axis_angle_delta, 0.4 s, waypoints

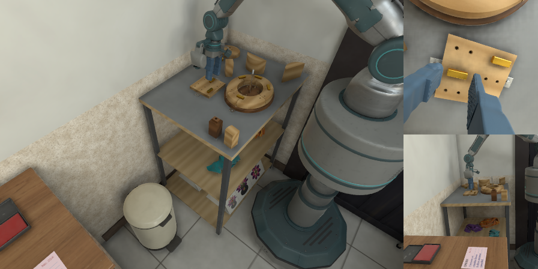R 605 207 51, -4 12 -99, -24 96 13, 42. Base. Camera -133 792 705, 54 -39 -75, -59 -81 0

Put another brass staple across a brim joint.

position: -0.1 -0.4 -2.4; rotation: -0.52 -0.69 -0.51 0.9; gripper: 4.3
base: 0.0 0.0 0.0
